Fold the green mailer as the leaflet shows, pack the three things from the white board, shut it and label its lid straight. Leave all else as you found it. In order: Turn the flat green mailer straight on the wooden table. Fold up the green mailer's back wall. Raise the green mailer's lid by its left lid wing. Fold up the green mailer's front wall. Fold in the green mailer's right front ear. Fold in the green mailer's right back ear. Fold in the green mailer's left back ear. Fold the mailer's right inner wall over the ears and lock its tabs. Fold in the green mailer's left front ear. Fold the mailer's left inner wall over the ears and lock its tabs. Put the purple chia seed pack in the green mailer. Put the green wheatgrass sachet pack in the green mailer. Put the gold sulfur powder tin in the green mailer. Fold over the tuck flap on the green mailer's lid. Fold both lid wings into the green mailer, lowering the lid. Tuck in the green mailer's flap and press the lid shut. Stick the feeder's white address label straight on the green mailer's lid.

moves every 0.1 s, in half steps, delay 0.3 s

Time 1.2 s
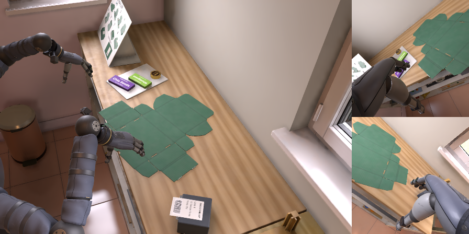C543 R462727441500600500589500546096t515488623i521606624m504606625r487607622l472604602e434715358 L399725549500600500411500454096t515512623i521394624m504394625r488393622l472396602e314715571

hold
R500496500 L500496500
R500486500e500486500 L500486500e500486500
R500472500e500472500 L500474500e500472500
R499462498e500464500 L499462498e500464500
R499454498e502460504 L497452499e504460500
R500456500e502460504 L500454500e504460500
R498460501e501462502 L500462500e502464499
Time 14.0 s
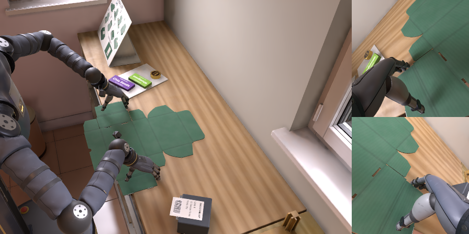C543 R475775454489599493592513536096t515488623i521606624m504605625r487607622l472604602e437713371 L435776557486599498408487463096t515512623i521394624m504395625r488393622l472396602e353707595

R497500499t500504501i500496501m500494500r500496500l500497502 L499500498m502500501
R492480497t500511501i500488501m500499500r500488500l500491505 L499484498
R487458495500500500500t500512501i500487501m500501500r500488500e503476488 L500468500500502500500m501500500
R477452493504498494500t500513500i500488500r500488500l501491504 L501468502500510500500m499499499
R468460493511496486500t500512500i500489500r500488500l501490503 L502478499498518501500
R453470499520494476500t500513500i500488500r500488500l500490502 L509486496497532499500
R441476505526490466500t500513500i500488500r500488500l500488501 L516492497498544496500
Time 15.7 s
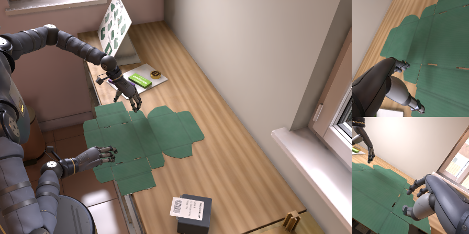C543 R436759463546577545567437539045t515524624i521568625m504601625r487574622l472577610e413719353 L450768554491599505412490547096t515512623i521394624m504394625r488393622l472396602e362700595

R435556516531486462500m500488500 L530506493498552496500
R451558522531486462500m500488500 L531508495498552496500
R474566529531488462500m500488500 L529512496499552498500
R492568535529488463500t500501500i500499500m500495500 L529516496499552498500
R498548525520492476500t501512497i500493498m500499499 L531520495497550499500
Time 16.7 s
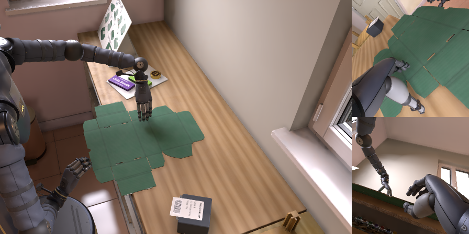C543 R415780473561512578513401505024t515530623i521566624m504572625r488569622l472571610e399747377 L467773550499600504487496599096t515512623i521394624m504394625r488393622l472396602e391706575

hold
R503500501t500503500i500497500m500497500r500496500l500497500
R515500518t500505500i500494500m500495500r500494500l500495500 L499504498
R529500535t500505500m500495500r500494500l500495500 L497510499
R534500542500502500500t500504500i500494500m500495500r500494500l500494500 L498514501
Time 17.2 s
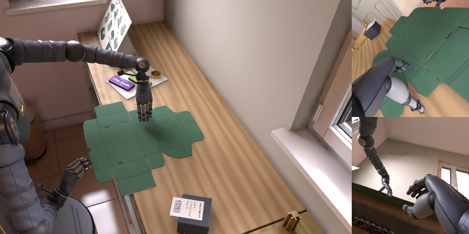C543 R415781473561512578513401505027t515526624i521568626m504568625r488569622l472571610e399747377 L468773551499600505489495599096t515512623i521394624m504394625r488393622l472396602e393706572

R530500537t500504500i500494500m500495500r500494500l500494500 L498514501
R521498528t500504500i500494500m500495500r500494500l500494500 L499514498
R515500518t500504500i500494500m500495500r500494500l500494500 L499512498
R508500507t500504500i500494500m500495500r500494499l500494500 L497512499
Rt500505500i500494500m500495500r500499499l500494500 Lm499499501
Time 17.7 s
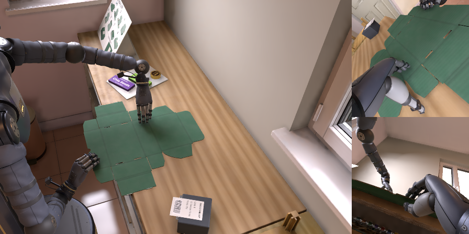C543 R422781482562512578513401505010t515534624i521557626m504560625r487558622l472561610e402749384 L467776550500600505489495599096t515512623i521394624m505394625r488393622l472396602e393708572

Rt500505500m500495500
Rt500501500m500499500r500499500l501495499 Lm499498501
Rt500506498i500495498m500499499r500499500l501498499
Rt501510496i499493497m500498498
Rt501513495i499493497r500498499 Lm500497501
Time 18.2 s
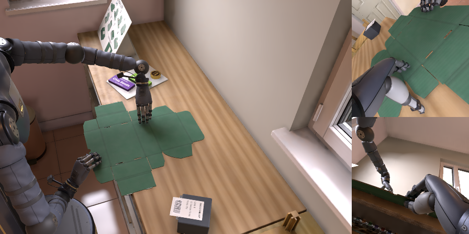C543 R423780483562512578513401505001t515537625i521552626m504554626r487556622l472554610e402749384 L467776550500600504489496599096t515512623i521394624m504395625r488393622l472396602e393708572

hold
Ri499492497m500497499l500499500
Lm499496500
R503496501
R505464502498500505500
R510426502496500511500
R518410505494502520500 Lm499496500
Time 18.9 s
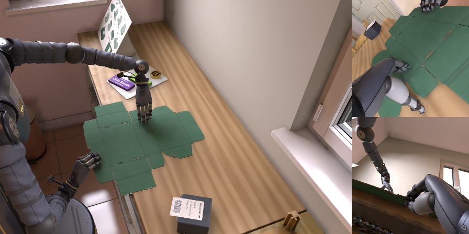C543 R423780483562512578513401505000t515538624i521552626m504554625r487555622l472554610e402749385 L467776550500600503489497599096t515512623i521394624m504395626r488393622l472396602e393708572

R526412510491502528500e522464452
R534414513488500532500
R543416518488500532500 Lm500495500
R549422521489500534500 Lm500495500
R556426523489500534500
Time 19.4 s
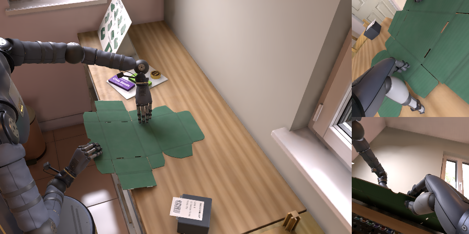C543 R426763484560525576527404510000t515539624i520552626m504553625r487553621l472553609e406742374 L467776550500600503489497599096t515512623i521394624m504395625r488393622l472396602e393708572

R562432525488500532500e545478508
R567438527486500533500e562476520 Lm500494500
R575446530487500534500e571472529
R576454531488500532500e576468536
R557470524491500524500e557472529 Lm500495499e502496499
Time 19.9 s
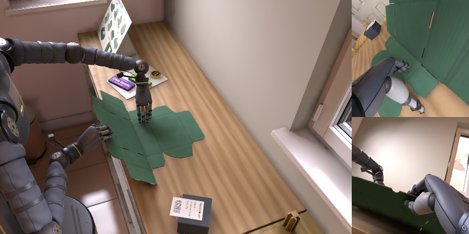C543 R438743489548551572555419521000t515539624i520552626m504553625r487553621l472553609e414735369 L467776550500600504489497599096t515512623i521394624m504394626r488393622l472396602e393708572

R528488514
R481516493503502492500
R441540476511502475500
R426556472514500467500i500489496l501499500e419538467
R431564474513500466500e426528472
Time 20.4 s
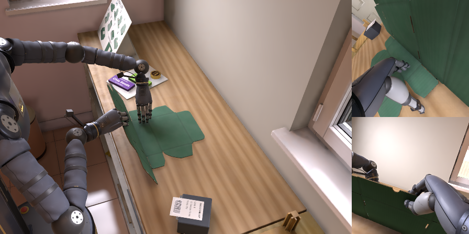C543 R453733495533567567572436528000t515539624i520553626m504552625r487553621l472553609e429728376 L467776550500600503489497599096t515512623i521394624m504393625r488393622l472396602e393707572

R437570478511500466500e437526482 Lm500496500
R443572480512500468500e451524494
R462550489509498481500
R484522499 Lm500497500
hold
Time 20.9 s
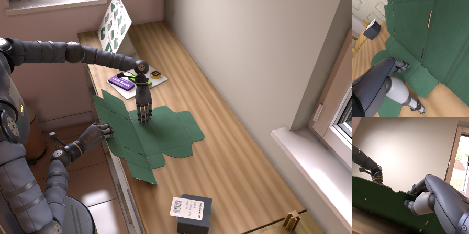C543 R435747487552545573548415518000t516539624i522552626m504553625r487553621l473552609e409737369 L467776550500600504489496599096t515512623i521394624m504393625r488393622l472396602e393708572

Lm499497501
R498504501500500500500 L498508501t500497501i500503501m500502501r500503500l500502501
L497484503t500489501i500511501m500512500r500512500l500509504
L497454508t500489501i500511501m500513500r500512500l500508504
L497438512502496504500t500487500i500512500m500511500r500512500
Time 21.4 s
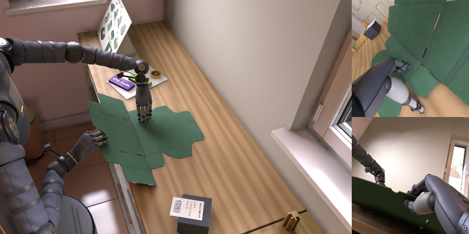C543 R432751486554540574543411516000t516539624i522552626m504553625r487553621l473552609e408738369 L467776550500600503489497599096t515512623i521394624m504393625r487393622l472396602e393707572

R497502499501500497500 L494444516496488506500t500489500i500511500m500512500r500512500l501507503
R489524494504500489500 L494452520488472517500t500488500i500512500m500512500r500512500l501515503
R476552491507500477500 L495458528479456527500t500487500i500511500m500512500r500512500l500518502
R469570490511500471500 L493464534477450530500t500489500i500511500m500512500r500511500e494488511
R469580490511500471500 L491466539476450529500t500498500i500501500m500501500r500505500l500502500e488488517
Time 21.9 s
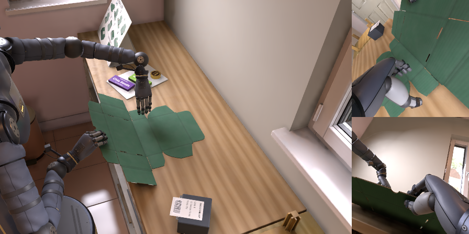C543 R431752486555538575542410515000t516539624i522552626m504553625r487553621l473552609e407739369 L466764553496600502482497598067t515494624i521413626m504411625r488412622l472407608e390702577

R474584490510500474500 L490468542476450529500t500501500i500502500m500502500r500502500l500501500
R481580493509500476500t500511497m500499500l500499499 L490472542475448531500t500497500i500503500m500504500r500501500
R489572496506498484500 L490478540475448531500t500496500i500504500
R496562500503500492500 L491480539476450529500t500497500m500501500
R500548500502500495500 L494484536477450530500t500493499i500504499m500502499r500501500
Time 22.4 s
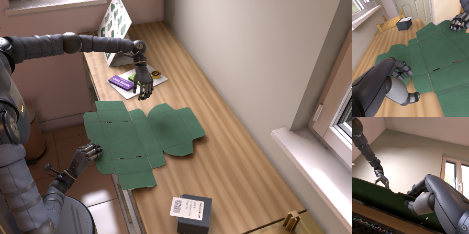C543 R424771484562516577517402506000t516539624i522552626m504553625r487553621l473552609e402747380 L463754562474593472439507579049t515485624i521422626m504421626r488424622l472422609e387700581

R500532500501500493500 L496488530477450530500t500499500i500501500m500501500
R502520499501500493500i499493497m500499499l501499500 L500494524477448530500i500499500m500501500
R503512501503500492500 L506500517476448529500e468504521
R503508501 L516506515476450529500i500499500
L524512518477450530500
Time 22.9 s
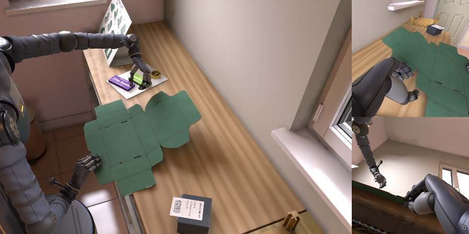C543 R423784483562507578508400503000t515537625i521550625m504553625r487554621l472553609e400751388 L461749570471576442410500544037t515478624i521428625m504426625r488425622l472423609e381702585

R503502501500500500500 L532516516477450530500
L537518518477448530500
L535518515477448530500
L531516510476448529500
R500500500 L528512503476448529500
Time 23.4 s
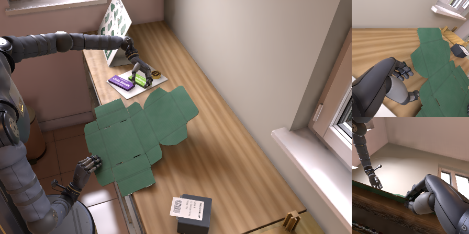C543 R423785483563504578504400502000t515537625i521551625m504554625r487555621l473553609e400752391 L468750574491551414403474495040t515480624i521426625m504426625r488425622l472423609e377704587

Rt502513496i499494498r501498499l499499499 L527510492477450530500
L528506480477450530500e483484516
L528504474478450528500e488476517
L516504482484468518500
L506500493494488507500
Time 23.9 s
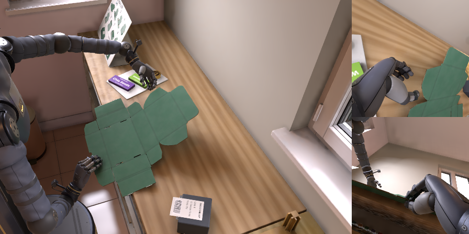C543 R423785483563504578504400502000t515538625i521551626m504554625r487555621l472553609e400752391 L477753574523532408426444462040t515480624i521426625m504426625r488425622l472423609e372704589

hold
L501500502500500500500
hold
L501500497t500496500i500503500m500503500r500504500l500504500
L508500483t500495500i500505500m500505500r500505500l500505500
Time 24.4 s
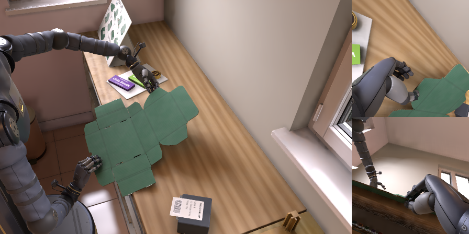C543 R423785483563504578504400502000t515538625i521551626m504554625r488555621l472553609e400752391 L481753571538527411441433455040t515480624i521426625m504426625r488425622l472423609e371702590

L514500467499500503500t500495500i500505500m500505500r500505500l500505500
Rt503513496l501499500 L517500464t500495500i500505500m500505500r500505500l500505500
L516500467t500496500i500505500m500505500r500505500l500505500
L510500474t500496500i500505500m500505500r500505500l500505500
L506500484t500496500i500505500m500505500r500505500l500505500
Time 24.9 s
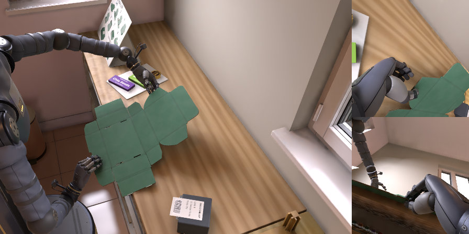C543 R423785483563504578504400502000t515538625i521551626m504554625r488555621l472553609e400752391 L482754568538527411441433455031t515476624i521430625m504430625r488430622l472428609e373702590

L503500492498500501500t500495500i500505500m500505500r500505500l500505500
L501500497t500495500i500505500m500505500r500505500l500505500
Lt499495500i500505500m500505500r500505500l500505500
Lt499495500i500506500m500505500r500505500l500505500
Lt500495500i500506500m500505500r500505500l501505500
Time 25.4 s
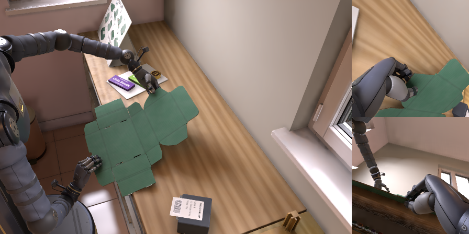C543 R423785483563504578504400502000t515538625i521551626m504554625r488555621l473554609e400752391 L485753562537526411442432455017t516470625i521438626m504438625r488438622l472436609e375702589

L500498500502500499500t500495500i500506500m500505500r500505500l501505500
Lt500495500i500505500m500505500r500505500l500505500
Lt500496499i500503499m500500499r500506500l500506500
Lt501491497i500506497m500500499
L499500498t501486494i499508496m500501498
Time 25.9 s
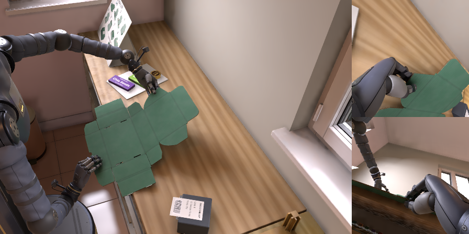C543 R423785483563504578504400502000t515538625i521551626m504554625r488555621l473554609e400752391 L485753562537527411442432455002t515463625i521445626m504446626r488446622l473444609e375702589

Rt503513495m501499500l499499500 Lt501486494
Lt501486495i499511496m500503499r500502500l500501500
L498498501499500498500
R500494500500500504500 L490494498500498487500t501487496r500503498
R499486498499500507500 L480488494504496474500
